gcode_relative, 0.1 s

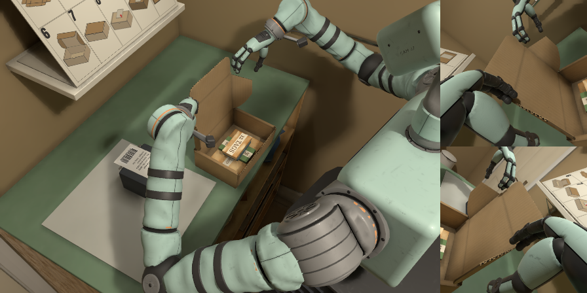R 525 -144 1037, 8 29 -95, 28 91 30, 56, tips 13 5 105, 18 74 106, 3 74 105. L 475 117 1037, 19 -24 -95, -60 74 -30, 56, tips 13 -6 104, 17 -74 105, 3 -74 105. Base. Camera 4 512 1695, 43 -46 -77, -70 -71 3

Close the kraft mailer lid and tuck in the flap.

T1 G91 G1 X4.5 Y-2.4 Z-1.9 A2.9 B5.2 C-0.5 S57.2
T2 G91 G1 X3.7 Y4.6 Z-1.8 A-4.6 B3.8 C0.5 S56.8
